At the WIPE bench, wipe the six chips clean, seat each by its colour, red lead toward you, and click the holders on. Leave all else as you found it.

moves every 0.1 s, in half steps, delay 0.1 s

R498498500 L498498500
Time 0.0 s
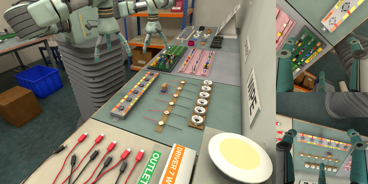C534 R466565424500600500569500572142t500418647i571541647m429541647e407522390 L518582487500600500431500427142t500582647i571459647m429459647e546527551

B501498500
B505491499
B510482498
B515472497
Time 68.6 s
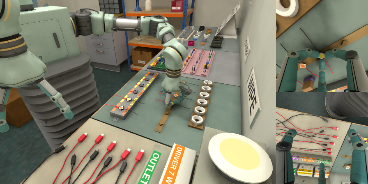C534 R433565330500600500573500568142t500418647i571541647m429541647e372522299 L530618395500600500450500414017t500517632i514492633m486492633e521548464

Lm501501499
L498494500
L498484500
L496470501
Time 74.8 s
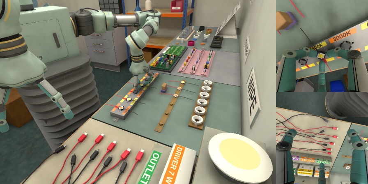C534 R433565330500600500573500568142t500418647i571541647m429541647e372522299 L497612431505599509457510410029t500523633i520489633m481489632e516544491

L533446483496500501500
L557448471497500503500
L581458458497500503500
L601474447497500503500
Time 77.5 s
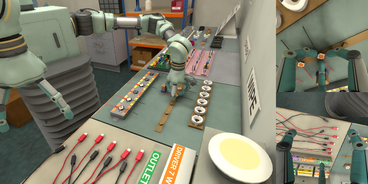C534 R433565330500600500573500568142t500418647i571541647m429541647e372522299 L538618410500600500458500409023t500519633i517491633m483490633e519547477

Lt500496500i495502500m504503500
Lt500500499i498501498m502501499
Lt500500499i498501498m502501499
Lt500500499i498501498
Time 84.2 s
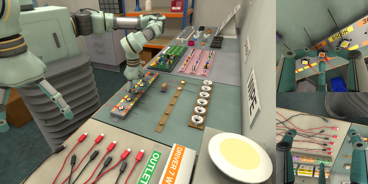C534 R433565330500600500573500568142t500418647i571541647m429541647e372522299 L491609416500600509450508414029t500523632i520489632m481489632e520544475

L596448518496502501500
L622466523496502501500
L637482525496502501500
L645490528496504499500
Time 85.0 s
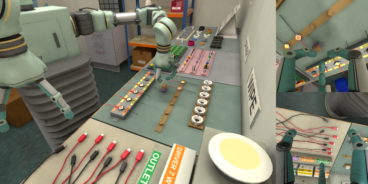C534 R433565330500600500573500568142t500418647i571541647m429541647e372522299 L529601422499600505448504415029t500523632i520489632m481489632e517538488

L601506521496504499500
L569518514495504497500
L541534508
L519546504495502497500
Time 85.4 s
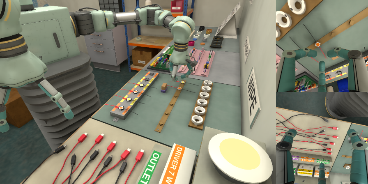C534 R434565330500600500573500568142t500418647i571541647m429541647e372522299 L544603425499600502447502415029t500523632i520489632m481489632e517539488

L507550503496502499500
L500552502
L498552500
L496548501
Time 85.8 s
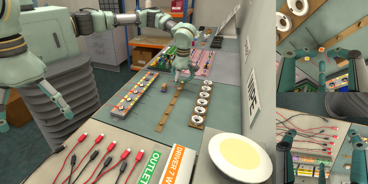C534 R433565330500600500573500568142t500418647i571541647m429541647e372522299 L546610425500600501446500416029t500523632i520489632m481489632e517542488

L496542499
L498528500
hold
L498504500
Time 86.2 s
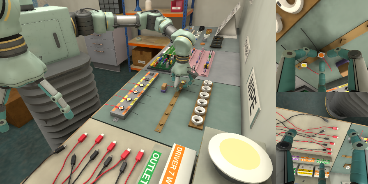C534 R433565330500600500573500568142t500418647i571541647m429541647e372522299 L546617425500600500446500416029t500523632i520489632m481489632e517545488

hold
hold
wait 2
L496496499500502500500t500495500i496502500m504502500
hold
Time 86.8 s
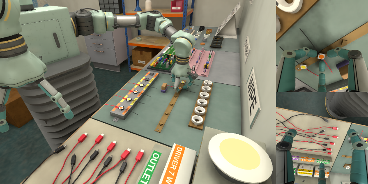C534 R433565330500600500573500568142t500418647i571541647m429541647e372522299 L546618425500600500446500416028t500522632i520489632m481489632e517545488

Li496502500m504502500
Lt500497500i496502500m504502500
Lt500497501i496502500m504502500
Li497502500
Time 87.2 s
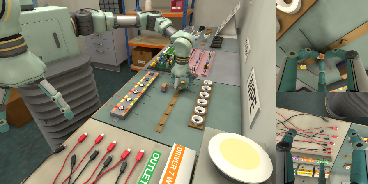C534 R433565330500600500573500568142t500418647i571541647m429541647e372522299 L546618425500600500445500416017t500517632i515491632m486492633e517545488

Lt500500499i498501499m502501499
Lt500500499
hold
Li499501499
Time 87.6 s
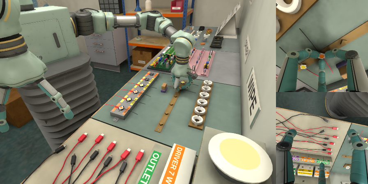C534 R433565330500600500573500568142t500418647i571541647m429541647e372522299 L546618425500600500445500416017t500517632i514492633m486492633e517545488

hold
hold
L498484500
L498468500
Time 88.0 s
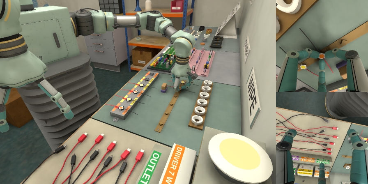C534 R433565330500600500573500568142t500418647i571541647m429541647e372522299 L546618425500600500445500416017t500517632i514492632m487492633e517545488

L498444500500498498500
L496426501502498498500
L491422506503496497500
L483432514505496497500
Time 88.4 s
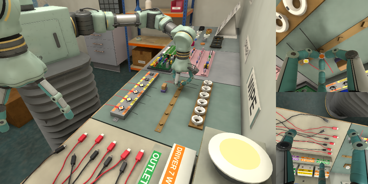C534 R433565330500600500573500568142t500418647i571541647m429541647e372522299 L546609425501600501446501416017t500517632i514492632m487492633e517541489

L466454534507496496500
L450474554507496496500
L431486577507496496500
L416492594507494496500
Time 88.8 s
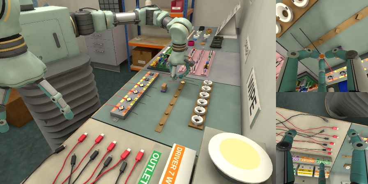C534 R433565330500600500573500568142t500418647i571541647m429541647e372522299 L540604432503600504448505415017t500517632i514492632m487492633e514539496

L406496603507494496500
L403498607507494496500
L403500607507496496500
L406506603507496496500
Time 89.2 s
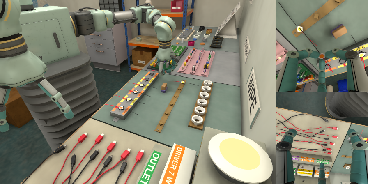C534 R433565330500600500573500568142t500418647i571541647m429541647e372522299 L526604448505600508450509414017t500517632i514492632m487492633e506539511

L417518590507496496500
L430532575506494499500
L452538551506496499500
L470538531
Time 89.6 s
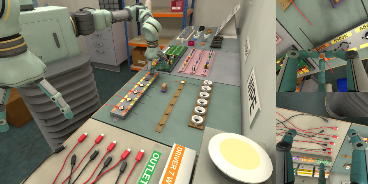C534 R433565330500600500573500568142t500418647i571541647m429541647e372522299 L516607460506599511452513413017t500517632i514492632m487492633e499538521

L485526516
hold
Lm500502499
hold
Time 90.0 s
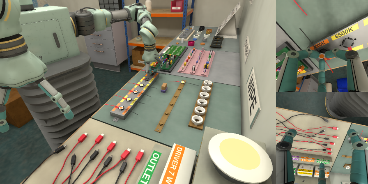C534 R434565330500600500573500568142t500418647i571541647m429541647e372522299 L513611463507599512453514413017t500517632i514492632m487492633e497538523

hold
hold
hold
L498502498498500500500
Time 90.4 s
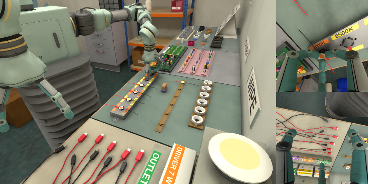C534 R433565330500600500573500568142t500418647i571541647m429541647e372522299 L513611463506599512453514413017t500518632i514492632m486493632e497538523

L498506498496502501500
L498508498495502503500
L498508500
hold
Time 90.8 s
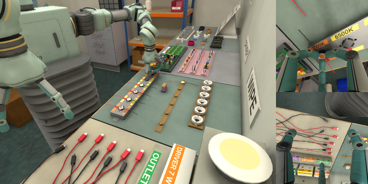C534 R433565330500600500573500568142t500418647i571541647m429541647e372522299 L513613462505599510452512413017t500518632i514492632m486493632e496538524

hold
L496498499
L495498497i500502500m501500500
L495498495
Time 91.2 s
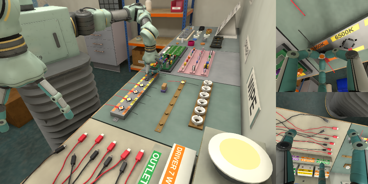C534 R433565330500600500573500568142t500418647i571541647m429541647e372522299 L513613462505599510452511413017t500517632i514492632m486493632e496538524

L494498493
hold
hold
hold
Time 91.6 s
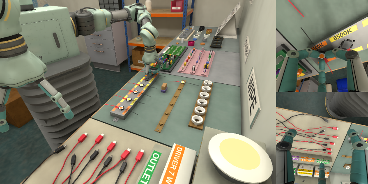C534 R433565330500600500573500568142t500418647i571541647m429541647e372522299 L513613462505599510452511413017t500517632i515492633m486492633e497538523

Lt500498499i498501499m502501499
hold
hold
Lt500499500i499501500m501501500
L496498499t500501500i500501500m500501500
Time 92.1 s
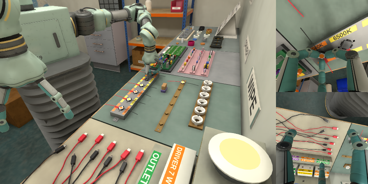C534 R433565330500600500573500568142t500418647i571541647m429541647e372522299 L513613461505599510452511413017t500517632i515492633m486492633e497538523

Lt500502500i502499500m499499500
Lt500503500i503499500m497498500
Lt500505500i504498500m496497500
Lt500503500i504498500m496498500
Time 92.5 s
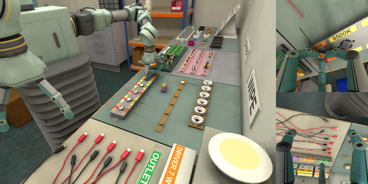C534 R433565330500600500573500568142t500418647i571541647m429541647e372522299 L513614461505599510452511413021t500519632i516492633m485491633e497538523

Li502498500
L498496500
hold
L498496498
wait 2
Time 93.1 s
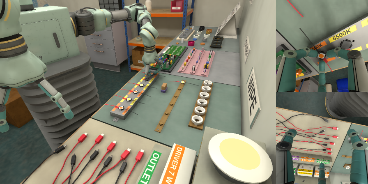C534 R433565330500600500573500568142t500418647i571541647m429541647e372522299 L513613461505599510452511413027t500522632i519489633m481490633e497538523

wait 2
L500484498498500500500t500501500i501499499m499499499
L505472495
L526458486496498501500m499499500
L550452475496496501500
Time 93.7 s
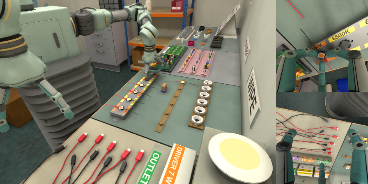C534 R433565330500600500573500568142t500418647i571541647m429541647e372522299 L513611461505599509452510413029t500522632i520489632m481489632e497538523

L579460460494494501500
L603472447495494503500
L618484439495494503500
Re500500500 L625490436494494501500e559500415
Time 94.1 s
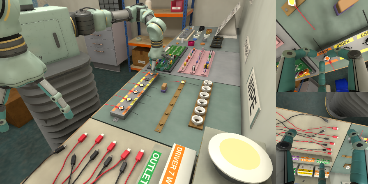C534 R433565330500600500573500568142t500418647i571541647m429541647e372522299 L525606455503600507454507411029t500523632i520489632m480489633e503539516

L621500437494494501500
L616508440494494501500
L598522450494494501500
L577536461494494499500
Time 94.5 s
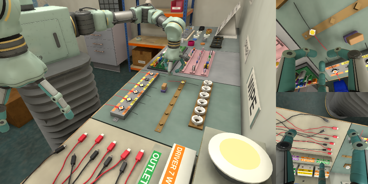C534 R434565330500600500573500568142t500418647i571541647m429541647e372522299 L544607445501600504457504410029t500523632i520489632m480489633e511539503

L552546474494494499500
L532550485494494499500
L515544493
L505536497
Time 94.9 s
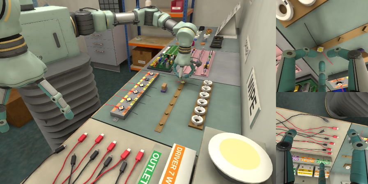C534 R434565330500600500573500568142t500418647i571541647m429541647e372522299 L553613440500600501460501408029t500523632i520489632m480489633e514541498

L502524498
hold
hold
hold
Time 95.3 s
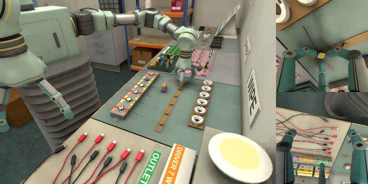C534 R433565330500600500573500568142t500418647i571541647m429541647e372522299 L554618440500600500461500408029t500523632i520489632m480489633e514543496

hold
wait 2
Lt500495500i496502500m504503500
hold
Lm505503500
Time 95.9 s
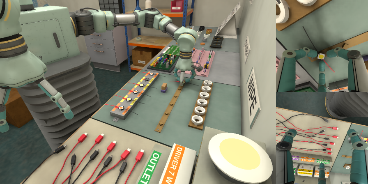C534 R433565330500600500573500568142t500418647i571541647m429541647e372522299 L554618440500600500461500408024t500519632i518490632m483490633e514543496

Lt500497500i496502500m505502499
Lt500497501i496502501m504502500
Lt500501500i500501500m501500499
Lt500500499i499501499m502501499
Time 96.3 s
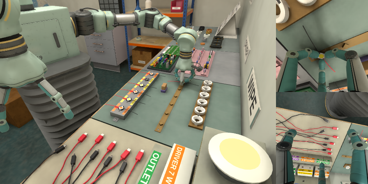C534 R433565330500600500573500568142t500418647i571541647m429541647e372522299 L554618440500600500461500408017t500517633i515491633m486492633e514543496

Lt500499499i498502498m503502499
Li498501499
hold
hold
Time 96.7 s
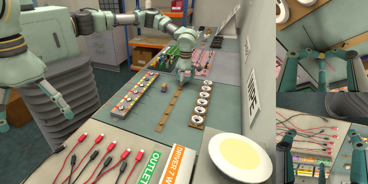C534 R433565330500600500573500568142t500418647i571541647m429541647e372522299 L554618440500600500461500408017t500517633i515492632m487492633e514543496

L496482501
L496464501
L496436501
L490412500502502500500
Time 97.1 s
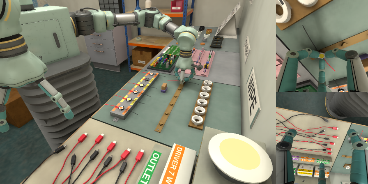C534 R434565330500600500573500568142t500418647i571541647m429541647e372522299 L554615440500600500461500408017t500517633i515492632m487492633e514542497

L474398504504502499500
L450398507506504499500
L419418512507504496500
L389442516507504496500
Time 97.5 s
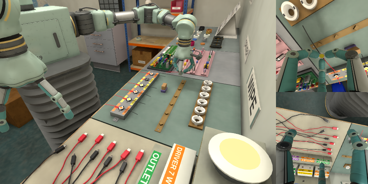C534 R433565330500600500573500568142t500418647i571541647m429541647e372522299 L550601440501600502459502409017t500517633i515492632m487492633e513538499

L365466521507504496500
L351482522508504498500
L347494523508504498500
L349504523508504498500
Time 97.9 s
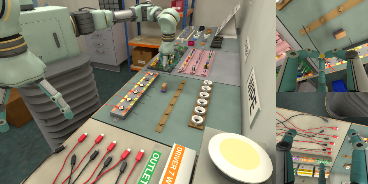C534 R433565330500600500573500568142t500418647i571541647m429541647e372522299 L527596444504600506457507410017t500517633i515492632m487492633e508537509

L365524521508504498500
L387542518508504498500
L419558514508504498500
L446566508506504499500
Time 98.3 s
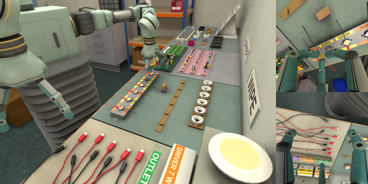C534 R433565330500600500573500568142t500418647i571541647m429541647e372522299 L510600447505599510456511411017t500517633i515492632m487492633e506538511

L468562503504504499500
L482552502
L490534500
hold
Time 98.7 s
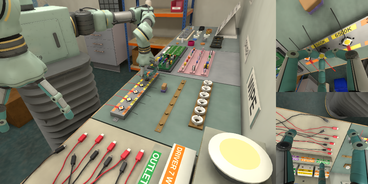C534 R434565330500600500573500568142t500418647i571541647m429541647e372522299 L505611448506599512454513412017t500517633i515492632m487492633e507540510

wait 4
L498496500
hold
hold
L498500500
L500504500500500502500
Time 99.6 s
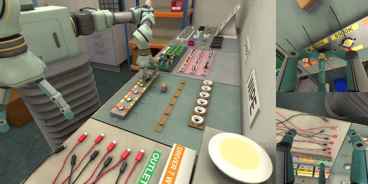C534 R433565330500600500573500568142t500418647i571541647m429541647e372522299 L505612448506599512454513412017t500517633i515492632m487492633e507540510

L500508500
L500508498501502504500
hold
hold
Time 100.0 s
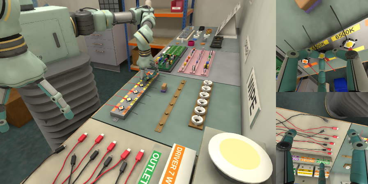C534 R433565330500600500573500568142t500418647i571541647m429541647e372522299 L505613447504599512453513413017t500517633i515492632m487492633e507541509

L496498499
L495498497
L493498495
L493498495
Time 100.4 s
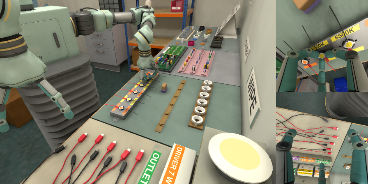C534 R433565330500600500573500568142t500418647i571541647m429541647e372522299 L505613447504599512453513413017t500517633i515491632m487492633e508541509

L495498495
hold
hold
hold
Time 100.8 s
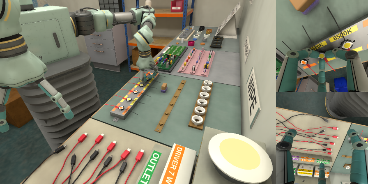C534 R433565330500600500573500568142t500418647i571541647m429541647e372522299 L505613446504599512453513413017t500517633i515491632m487492633e508541508

Lt500499500i499501500m501501499
Lt500499500i499500500m501500500
Lt500502500i501499500m499499500
Lt500503500i503498500m497498500
Lt500505500i504498500m496498500
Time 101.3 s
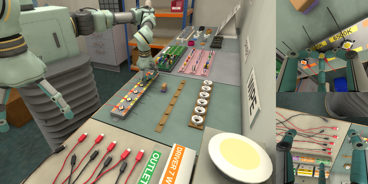C534 R433565330500600500573500568142t500418647i571541647m429541647e372522299 L505613446504599512453513413017t500518633i515491633m487492633e508541508

Li504498500m494497500
hold
hold
hold
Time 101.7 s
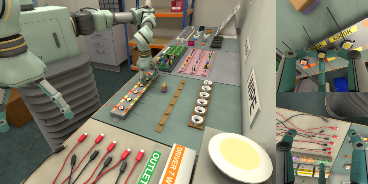C534 R433565330500600500573500568142t500418647i571541647m429541647e372522299 L505613446504599512453513413028t500522633i519489633m481489633e508541508

Lm500500499
L496498499
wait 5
L498488498
L498476500498500500500
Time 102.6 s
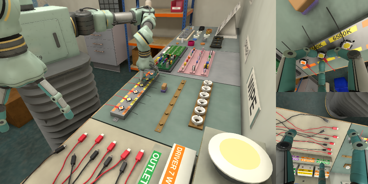C534 R433565330500600500573500568142t500418647i571541647m429541647e372522299 L505613446504599512453513413028t500522633i519489633m481489632e508541508

L498460500492500502500
L498450502484500503500
L498450502481500506500
L498456502481500506500
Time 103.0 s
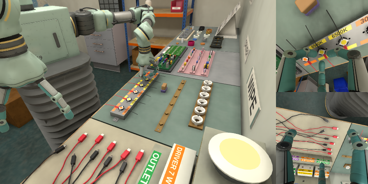C534 R433565330500600500573500568142t500418647i571541647m429541647e372522299 L505607446502600506453507412028t500522633i519489633m481489632e505539512

L498470500485500505500
hold
hold
hold
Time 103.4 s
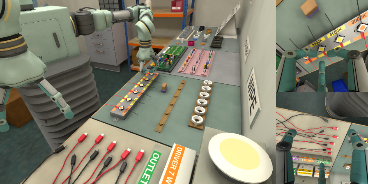C534 R433565330500600500573500568142t500418647i571541647m429541647e372522299 L505604446500600500453500412028t500522633i519489633m481489632e503538516

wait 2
Lt500507506i506497506m494497506
Lt500522514i522488515m478487515
Lt500545515i537479516m462479516
Lt500549508i544474508m456475508
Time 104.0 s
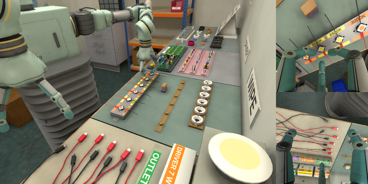C534 R433565330500600500573500568142t500418647i571541647m429541647e372522299 L505604446500600500453500412054t500535643i531482643m470482643e503538516

Lt500534501i531482501m469482501
Lt500520497i519489497m481489497
hold
hold
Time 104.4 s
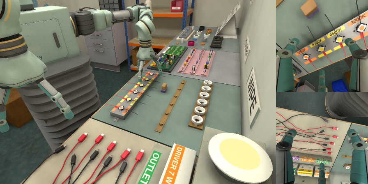C534 R433565330500600500573500568142t500418647i571541647m429541647e372522299 L505604446500600500453500412142t500579647i569460648m431460647e503538516

L504498489t500496500i498501499m503502500
L511498475t500483500i490506500m510506500
L526498449t500486500m510506500
Re500500500 L539496424502502500500t500490499i491505499m509505499e552496419
